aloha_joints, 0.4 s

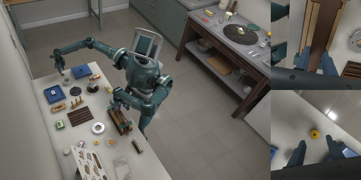R joints 76 88 -94 59 -81 75 -150, 318 -703 65, -1 0 -100, -87 -49 1, 47. L joints 108 13 -110 119 -81 68 -8, 307 5 132, 0 0 -100, 94 -33 0, 27. Torso joints 404. Base. Camera 981 613 1449, -53 -37 -76, -64 76 9
[1.891, 0.233, -1.919, 2.085, -1.417, 1.190, -0.139, 0.25, 1.328, 1.534, -1.640, 1.024, -1.420, 1.305, -2.612, 0.43, 0.404, 0.000, 0.000, 0.000]

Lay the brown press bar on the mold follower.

[1.895, 0.234, -1.915, 2.085, -1.412, 1.194, -0.140, 0.13, 1.328, 1.534, -1.640, 1.024, -1.420, 1.305, -2.612, 0.43, 0.404, 0.000, 0.000, 0.000]
